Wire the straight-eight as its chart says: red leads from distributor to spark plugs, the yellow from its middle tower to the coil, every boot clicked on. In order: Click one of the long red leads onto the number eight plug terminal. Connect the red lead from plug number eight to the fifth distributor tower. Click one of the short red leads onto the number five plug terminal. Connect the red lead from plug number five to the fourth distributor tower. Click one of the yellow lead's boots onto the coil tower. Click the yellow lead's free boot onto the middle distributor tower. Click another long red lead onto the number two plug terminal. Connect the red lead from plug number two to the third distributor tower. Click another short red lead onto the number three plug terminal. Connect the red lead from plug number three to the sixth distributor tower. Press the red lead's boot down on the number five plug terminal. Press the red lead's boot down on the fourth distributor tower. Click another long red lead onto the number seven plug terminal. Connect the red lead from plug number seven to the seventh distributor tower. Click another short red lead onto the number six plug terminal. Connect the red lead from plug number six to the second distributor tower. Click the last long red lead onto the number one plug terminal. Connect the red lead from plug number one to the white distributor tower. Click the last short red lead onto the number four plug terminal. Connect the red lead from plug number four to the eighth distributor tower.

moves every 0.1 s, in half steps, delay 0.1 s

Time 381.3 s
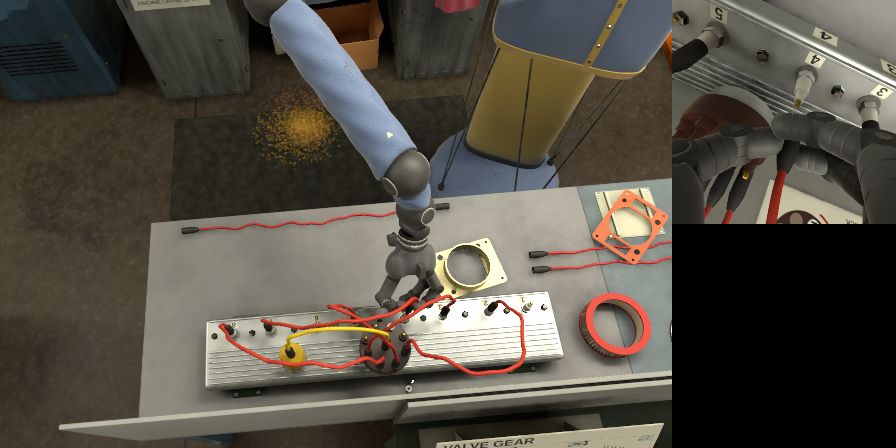C566 R531797330497585447591524533000t500488658i515500656m485518661e468691459

Rt500510495
Ri500497498m500483491
Rt500511494
Rm500482490
Ri500496498
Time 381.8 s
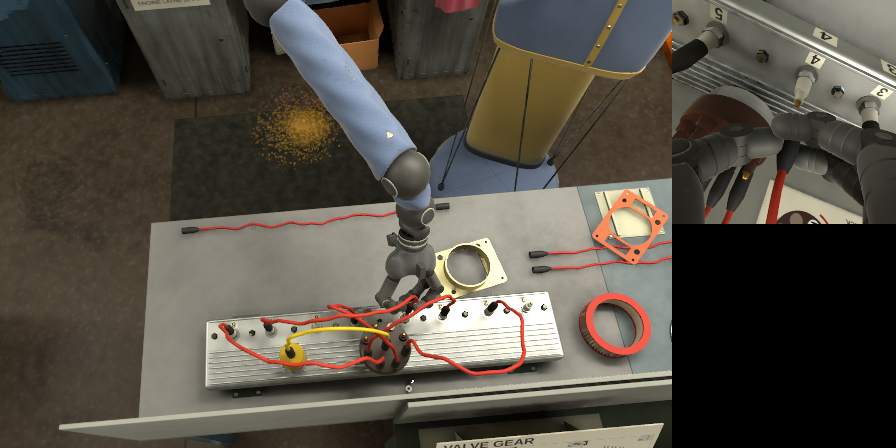C566 R531797330497585447591524533000t500488658i515500656m485518661e468691459

R499498504t500512493m500481489
R493494513499498499500i500496497
R485488524499496499500t500513493i500495497m500480489
R472480545497492497500
R459474563497490494500
R448470569497486494500t500514492i500495496m500479488e464502584
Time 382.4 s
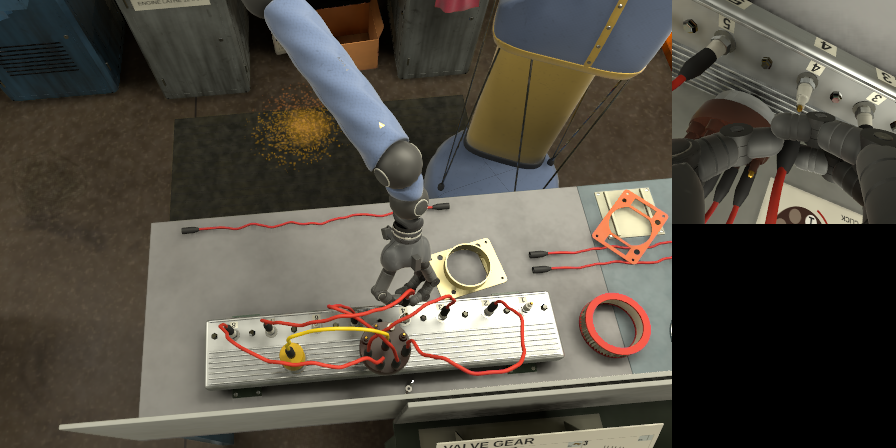C566 R528795335500584446590523536000t500488658i515499656m485518661e464690467

R438468563498480496500t500516490i500493495m500477487e468498586
R428472539500472497500t500518489i500491494m500476485e477500571
R417478518503466497500t500520487i500490493m500474484e486502547
R408480496503460497500e494498521
R403482483501456499500i500490492m500473483e501492496
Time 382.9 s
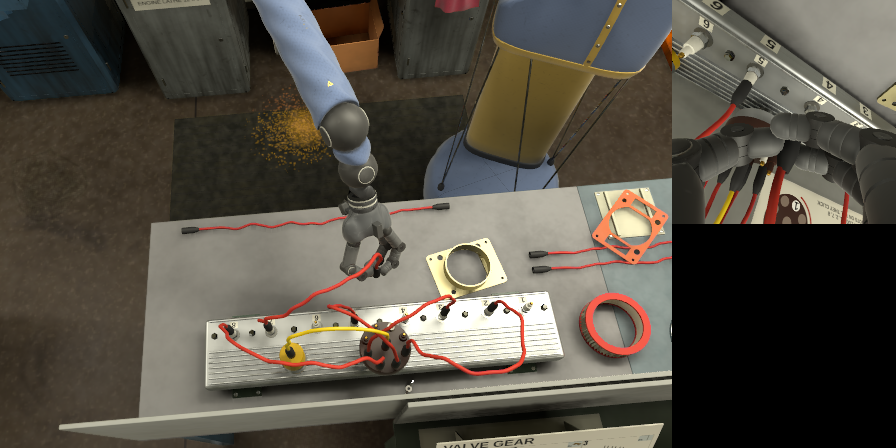C566 R511787348514584447581521555000t500489658i515499656m485518661e455690492

R410484473499456499500e510490466
R421486464499458499500
R443486446497460500500
R467492430499464501500
R489496415499466501500
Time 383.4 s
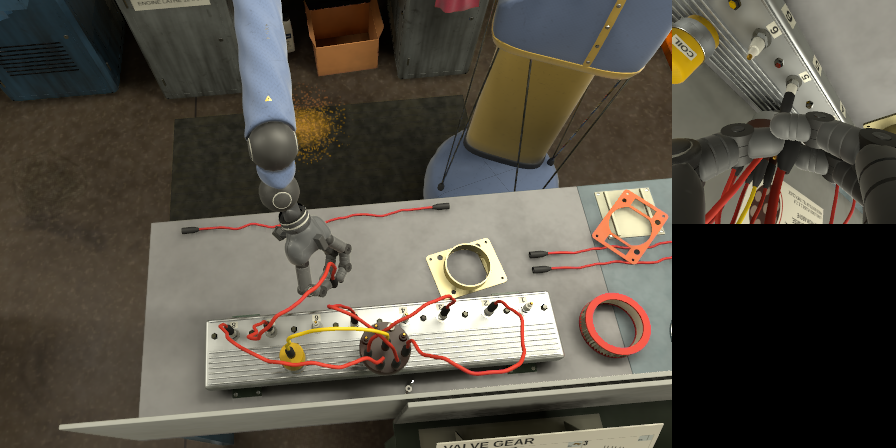C566 R489783338535583457552520583000t500489658i515499656m485518661e457686486

R503496407500470500500
R516498419500476500500e567516359
R528502441499482501500t500518488i500491493
R536506465497488500500t500516490i500492494m500475485
R545504479497494500500t500516489i500494496m500480490
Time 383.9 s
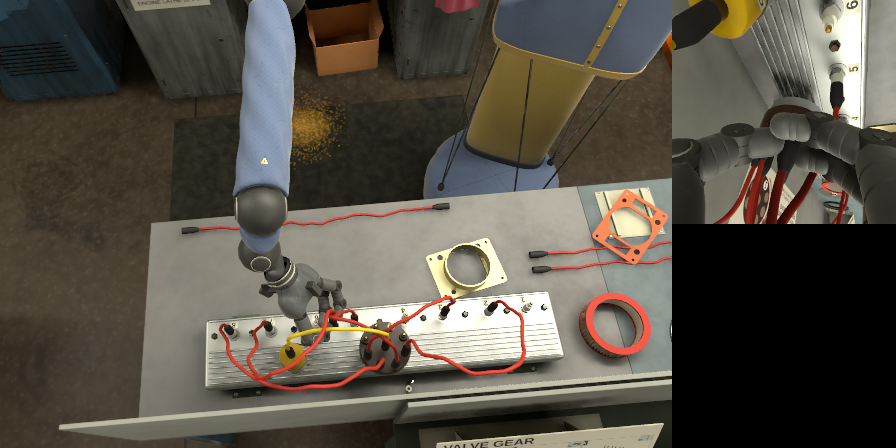C566 R490782316546583468528520594000t500489658i515499656m485518661e470686456

R552506489t500513492i500496497m500482492
R559508490t500510494i500499499m500485494
R551506493
R537502496t500512493i500497498m500483492
R521498501t500514490i500494496m500481490
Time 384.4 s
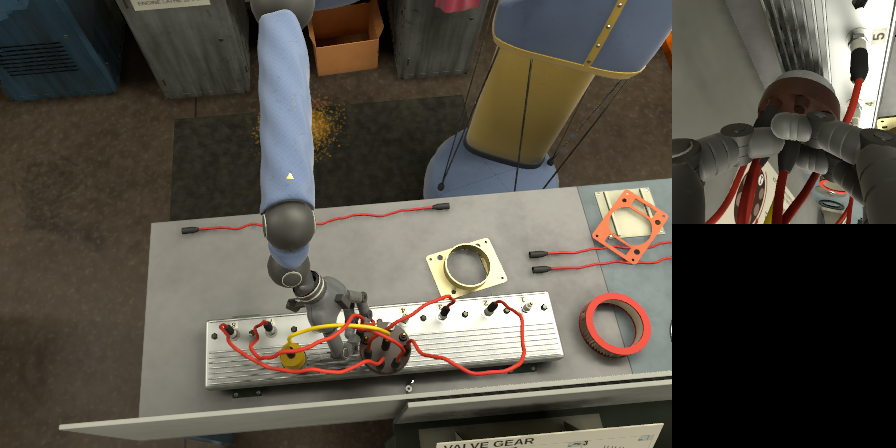C566 R504784311546583469525521594000t500489658i515500657m485519662e473687451

Rt500517489i500493495m500479489
Rt500518487i500491494m500477488
Rt500520485i500490492m500475486
Rt500521484i500489492m500474485
hold
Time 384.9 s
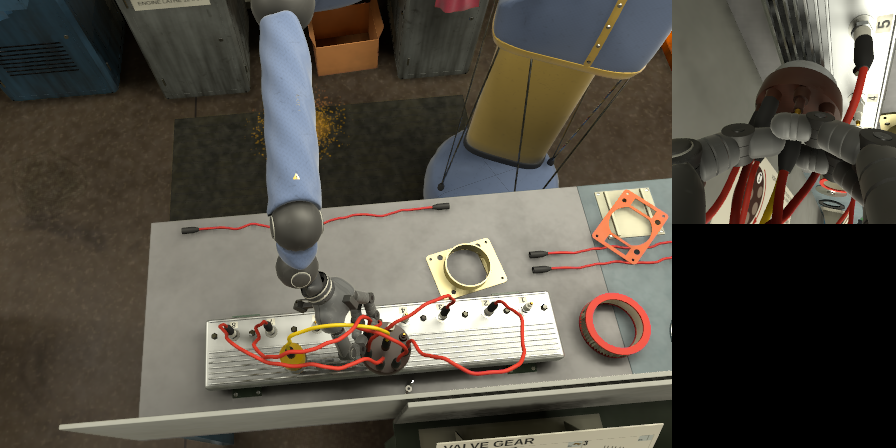C566 R507784311547583469525521594000t500489658i515499657m485519662e473688451

hold
hold
hold
hold
hold
